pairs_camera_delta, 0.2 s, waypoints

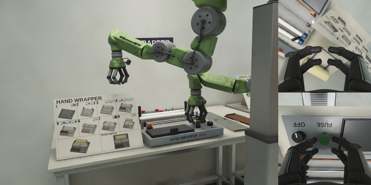R 325 161 1313, 5 99 15, -94 10 -33, 38, tips 18 -27 147, 18 27 147, -18 27 147, -18 -27 147. L -113 -43 1279, 4 99 15, -61 15 -78, 14, tips 18 15 131, 18 -15 131, -18 -15 130, -18 15 131. Base. Camera 462, -4 -99 -15

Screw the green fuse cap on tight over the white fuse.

R: position x=-7 y=+1 z=-4 rotation rx=-1.2 ry=-27.1 rz=-4.3 thumb thumb_x=+0 thumb_y=+0 thumb_z=+0 index index_x=+0 index_y=+0 index_z=+0 middle middle_x=+0 middle_y=+0 middle_z=+0 ring ring_x=+0 ring_y=+1 ring_z=-1 | L: position x=+0 y=+0 z=+0 thumb thumb_x=+0 thumb_y=+0 thumb_z=+0 index index_x=+0 index_y=+0 index_z=+0 middle middle_x=+0 middle_y=+0 middle_z=+0 ring ring_x=+0 ring_y=+0 ring_z=+0 | base forward=+0 left=+0 turn_left=+0.0
